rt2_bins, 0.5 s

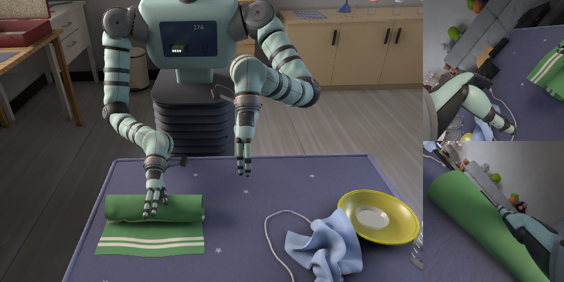R 612 -63 683, 47 0 -88, 88 0 47, 24, tips 46 89 61, 22 120 82, 4 129 85. L 616 162 862, 2 0 -100, -100 0 -2, 81, tips 13 11 103, 18 -89 104, 3 -90 105. Base. Camera 1252 126 1317, -84 -5 -54, -4 100 -3

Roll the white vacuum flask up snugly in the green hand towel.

0 172 128 129 128 128 128 171 128 127 129 128 128 128 128 128 128 128 128 128 128 128 128 0 128 128 128 128 128 128 128 128 128 128 128 128
